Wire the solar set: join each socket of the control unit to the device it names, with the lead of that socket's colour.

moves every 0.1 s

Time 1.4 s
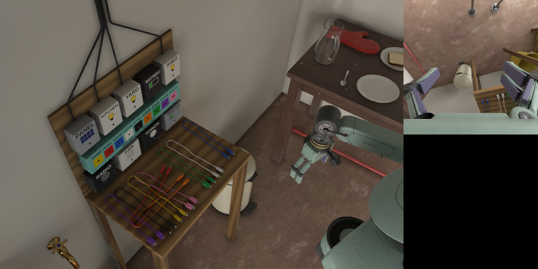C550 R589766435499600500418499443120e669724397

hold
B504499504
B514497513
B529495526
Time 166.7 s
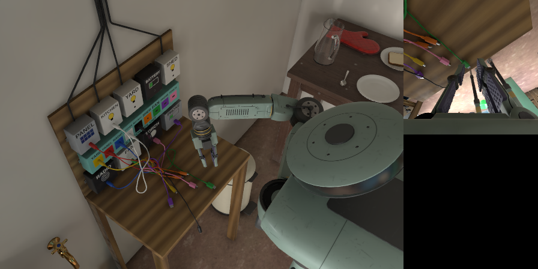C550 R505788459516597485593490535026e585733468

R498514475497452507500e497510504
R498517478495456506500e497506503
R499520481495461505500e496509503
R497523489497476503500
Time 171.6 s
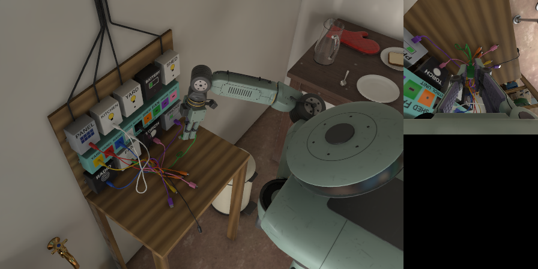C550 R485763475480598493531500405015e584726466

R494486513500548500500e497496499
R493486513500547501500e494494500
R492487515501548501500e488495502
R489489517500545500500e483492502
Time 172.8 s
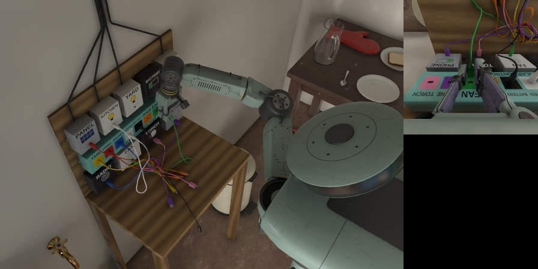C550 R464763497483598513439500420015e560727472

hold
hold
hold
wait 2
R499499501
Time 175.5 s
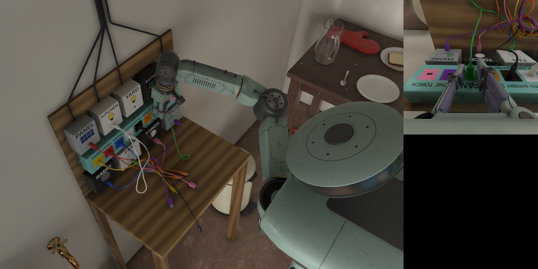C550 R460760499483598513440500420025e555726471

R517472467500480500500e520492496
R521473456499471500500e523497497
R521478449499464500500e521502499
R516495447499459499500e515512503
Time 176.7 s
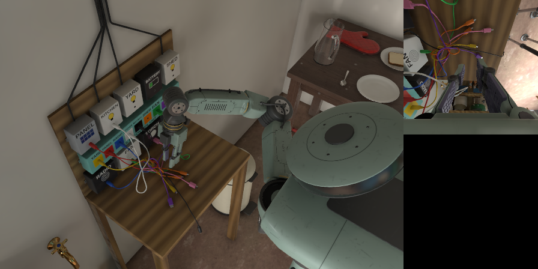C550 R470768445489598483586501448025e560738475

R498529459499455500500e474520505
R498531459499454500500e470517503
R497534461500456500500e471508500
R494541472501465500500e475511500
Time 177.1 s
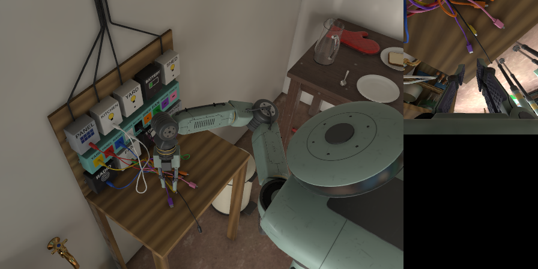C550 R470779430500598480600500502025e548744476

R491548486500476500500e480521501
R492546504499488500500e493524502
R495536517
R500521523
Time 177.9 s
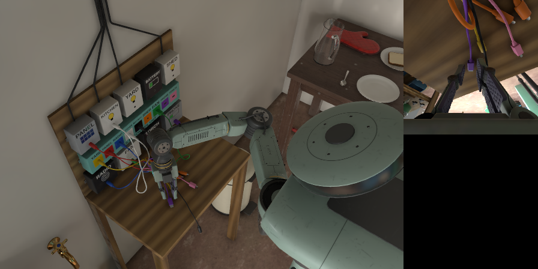C550 R468801433506598481595500532025e547754477

hold
hold
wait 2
R500502499505500502500
R500506498510500504500
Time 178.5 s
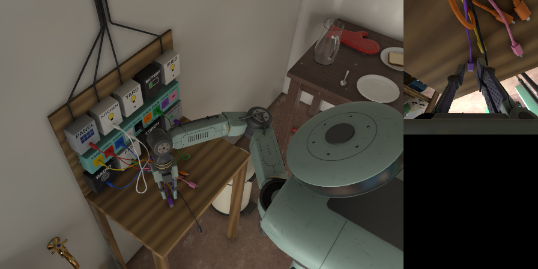C550 R468801433506598483595500531025e547754477

R500510497512500504500
R500513498510500503500
R500514499506500502500
R500512500e501501500
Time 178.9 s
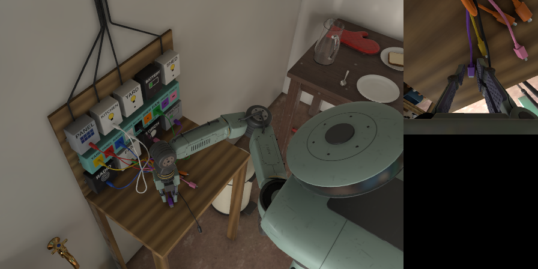C550 R468806432501600497595500532025e546752476

R500507500501500500500
hold
R500500500
hold
hold
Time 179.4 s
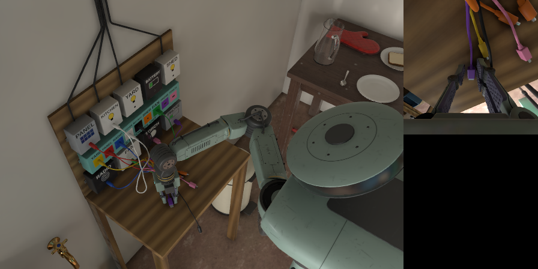C550 R468808433501600498595500532025e546752476

hold
R501500500500500500496
R502500501500500500475
R502500501
R501500500
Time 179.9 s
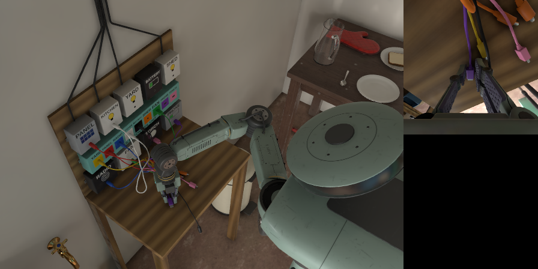C550 R468808433501600498595500532016e547752476

hold
hold
hold
hold
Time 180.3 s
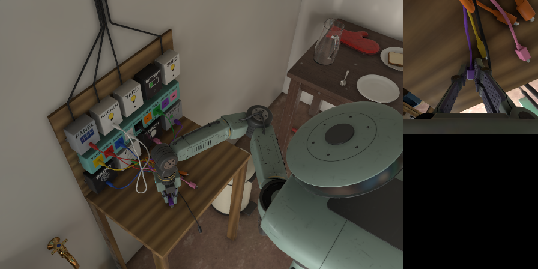C550 R468808433501600498595500532015e547752476

hold
R499490498
R497480495
R497475486
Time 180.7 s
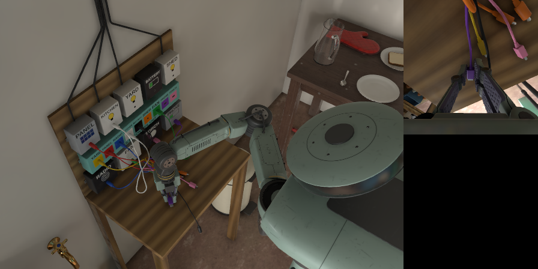C550 R468804432501600498595500532015e546750476

R499473479
R506463481499503500500e497477497
R513452492499508500500e509472497
R516455513498523500500e525475498
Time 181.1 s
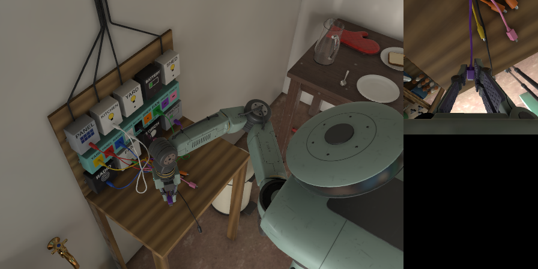C550 R470789425500600498596500527015e545742475

R516466532496538499500e536482498
R514476544495546500500e542486497
R513479546496548501500e541487495
R513480546497549501500e539486493
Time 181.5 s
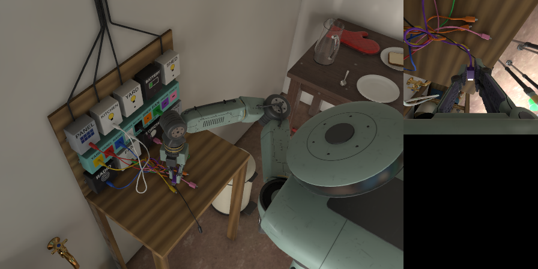C550 R476777441497600493595500469015e561735474

R512481546497548501500e536485491
R512481546498548502500e533485490
R512481545498548503500e530486489
R512481546499548503500e528483487
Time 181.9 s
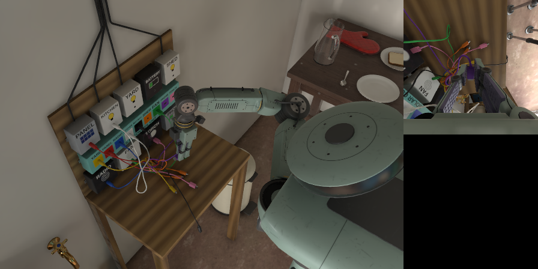C550 R481769459489599493554500416015e574730470

R513481547499548503500e524482486
R512480546500548504500e519487489
R512480546501549504500e514494493
R511481548501549504500e508493494
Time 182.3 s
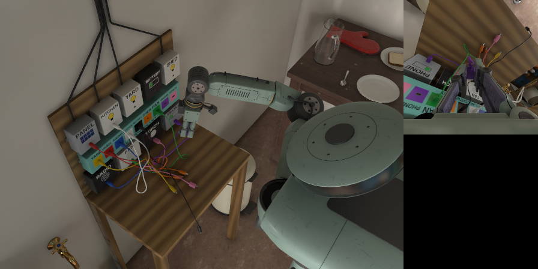C550 R485763476483599500498500400015e583725466

R508484549501546503500e499499500
R494494545502534502500e485502506
R479504540502521501500e473503510
R470512532501509500500e468503510
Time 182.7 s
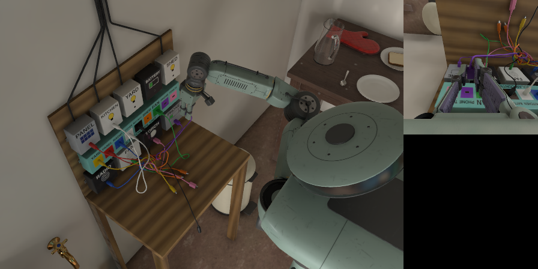C550 R484759497483598512442500418015e578725467

R469513526e468504509
R473511520
R479507515
R488504508
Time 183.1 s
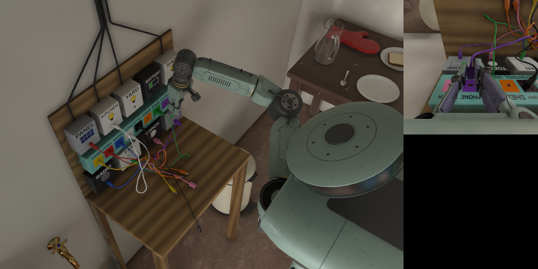C550 R473763506483598512440500420015e566726471

hold
hold
hold
hold
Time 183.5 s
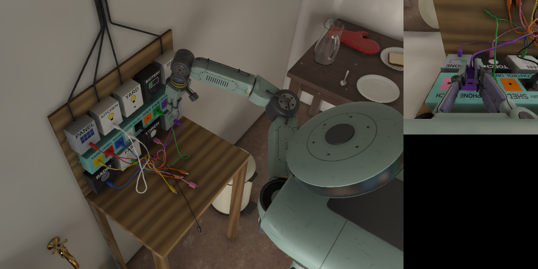C550 R472763506483598513440500420015e565727471

hold
hold
hold
hold
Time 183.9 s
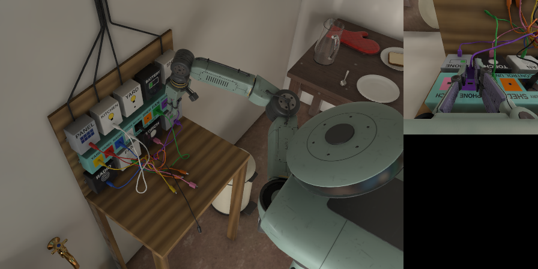C550 R472763506483598513440500420015e565727471

R499500501
R497500503
R496500504
R495500503
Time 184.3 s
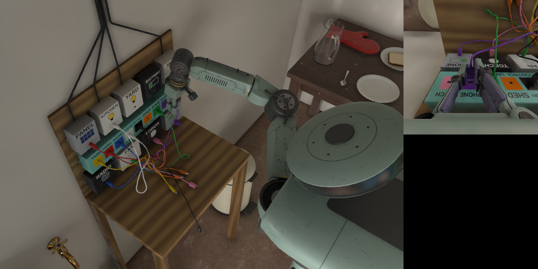C550 R471763507483598512440500420015e563727471

R496499503
R496500503
R496500504
R496500504
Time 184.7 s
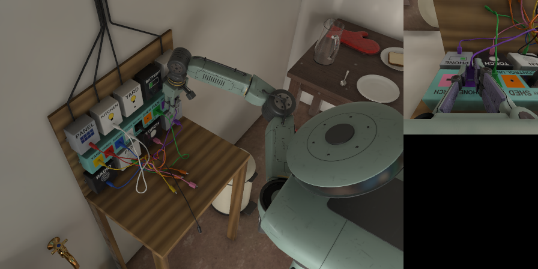C550 R469763508483598512441500420015e561727471

R495500504
R494500504501500501500
R493500505
R492500506
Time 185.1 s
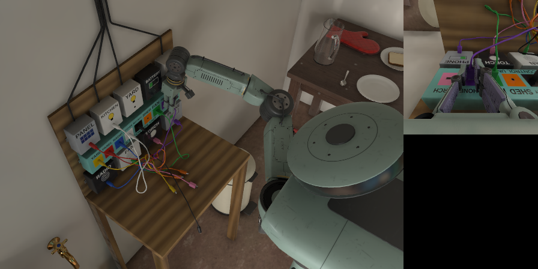C550 R468763509484598512441500420015e559727472

R492500506
hold
hold
R498500502501500502510
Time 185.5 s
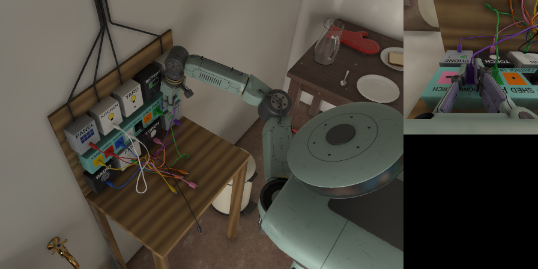C550 R468763510484598512441500420015e558728472

R501499499
R504491496501499501500e507493497
R508481491501495500505e509489495
R519473480500483500500e519490495
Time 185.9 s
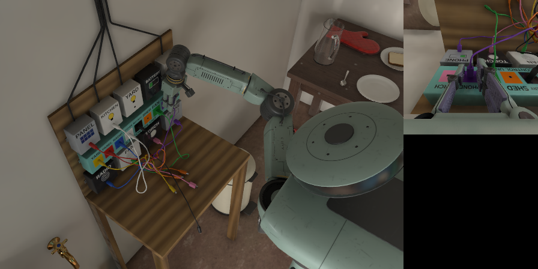C550 R469759508483598512443500418025e560725471

R528473469500470500500e529497496
R533479462500460499500e533504496
R532486459499454499500e530510498
R526499463499451498500e520517502
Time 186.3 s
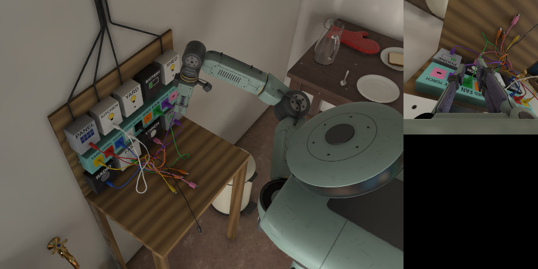C550 R481750494479598503490501400024e573726469

R519511470499451498500e513520504
R514521474499451498500e510514502
R512524476500451499500e510506499
R511524476500450499500e508504499
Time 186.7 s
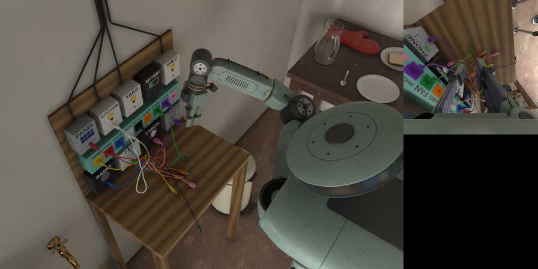C550 R488757483484598490556501417024e579731470

R510524477500451499500e505501499
R510524477500451499500e504500499
R510524478501452499500e502500499
R510524477501450499500e501502500
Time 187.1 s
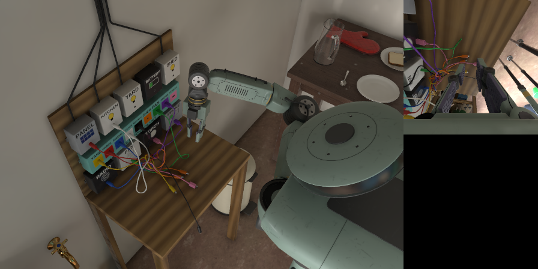C550 R492767473495598483596500472024e581732469

R510523478500451499500e500501500
R510523478500452500500e500501500
R510523479501452500500e501500500
R510524478501451500500e501500500
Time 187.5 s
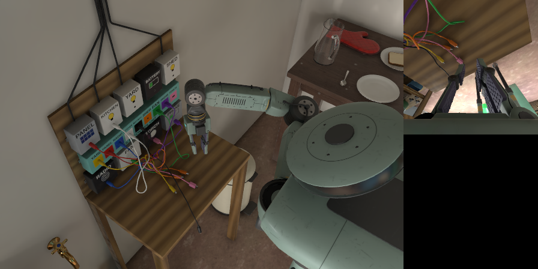C550 R496776464507599485592500539024e581732469

R509524479500451500500e500499500
R506529482500451500500e497510504
R500534488500456501500e493518507
R488540500500470501500
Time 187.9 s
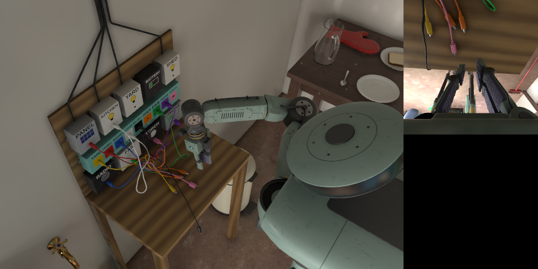C550 R499788457514599493548500588024e579736471

R476540512500486500500
R469528516
R466515513e468508508
R465505510500500501500e468500505
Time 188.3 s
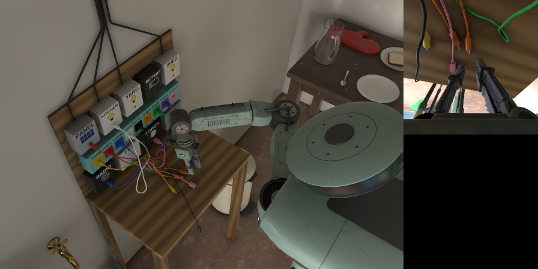C550 R489800461515599494537500593024e568743475

R467502509
R471501508
R475501507
R486501504
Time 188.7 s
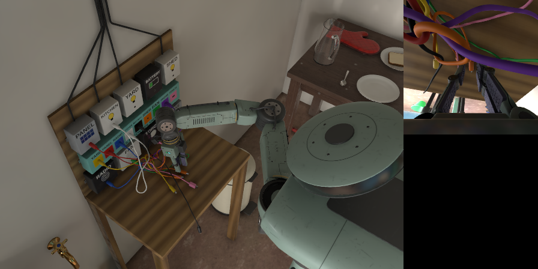C550 R475801465515599494537500593024e556743476

hold
R500499500
R500499500
hold
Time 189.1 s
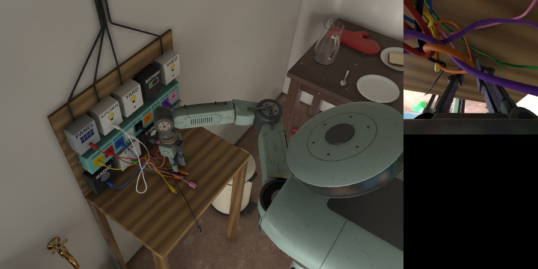C550 R474801465515599494537500593024e555744476

hold
hold
hold
hold
R498507502502500505491
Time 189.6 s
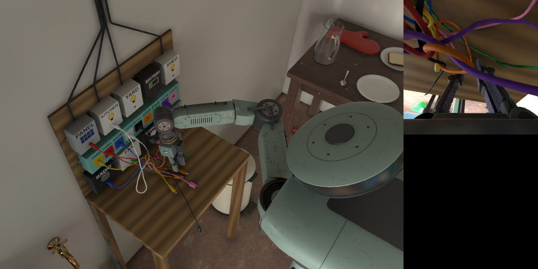C550 R474801465514599494537500593024e555744476

R496514504504501509500
R497518504504501508500e515510501
R498516502502500504506e506505500
R499510500
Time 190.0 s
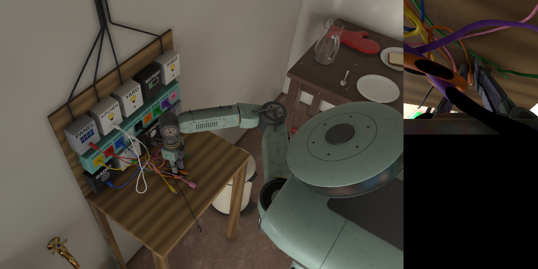C550 R473808466505600498537500593017e559747476

hold
hold
R501500499500500500497
R504500497499500498500
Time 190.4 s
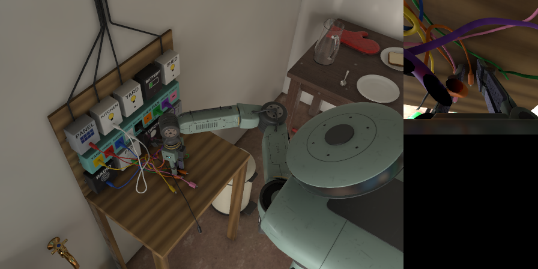C550 R473808466505600498537500593023e560747476

R507500495498500496497
R509502496498500495500
R509504498498500496500
R506504499
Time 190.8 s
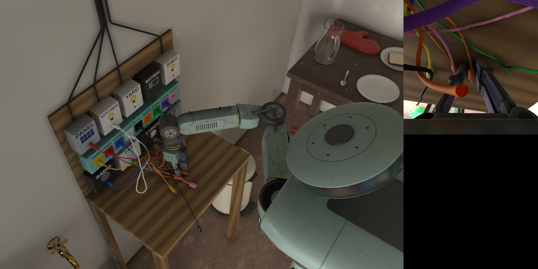C550 R476808465511599496537500593022e559747476

hold
hold
hold
R501502500499500499478
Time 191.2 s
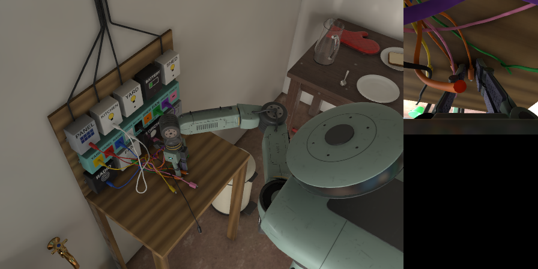C550 R476808465510599496537500593022e560747476

hold
hold
hold
hold
